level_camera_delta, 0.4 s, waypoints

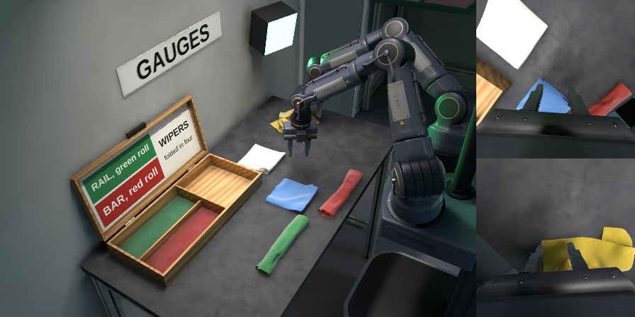R 246 1027 1572, 0 100 0, -89 0 -45, 45. L 148 961 1246, -3 100 2, 100 3 2, 47. Base. Camera 1068, -4 62 79, 100 7 0

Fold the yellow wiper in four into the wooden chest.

R500526500500500500500 L500500500 B500500500
